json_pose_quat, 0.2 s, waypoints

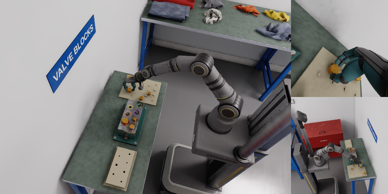R 608 -117 37, 0 0 -100, 99 -16 0, 30, tips 12 18 104, 20 60 105, 6 61 105. Base. Camera 391 687 1018, 8 -62 -78, -97 -24 9
{"arm": {"position": [0.608, -0.117, 0.037], "rotation": [0.000, -0.761, -0.649, 0.001], "gripper": 0.030, "thumb": [0.012, 0.018, 0.104], "index": [0.020, 0.060, 0.105], "middle": [0.006, 0.061, 0.105]}, "base": [0.000, 0.000, 0.000]}

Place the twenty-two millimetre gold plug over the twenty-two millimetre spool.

{"arm": {"position": [0.609, -0.116, 0.031], "gripper": 0.021, "thumb": [0.012, 0.022, 0.104], "index": [0.020, 0.055, 0.105], "middle": [0.006, 0.056, 0.105]}, "base": [0.000, 0.000, 0.001]}
